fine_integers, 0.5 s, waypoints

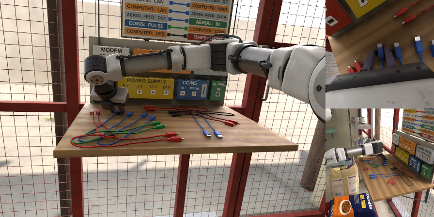R 875 -68 16, 40 -59 -70, -83 -56 0, 28. Base. Camera 254 361 231, 65 -71 -26, -72 -69 7
87502,-6778,1554,22953,-12220,9639,2751,0,0,0

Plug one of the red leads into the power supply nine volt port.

87410,-6782,1558,23090,-12073,9532,50,-5,-1,-1
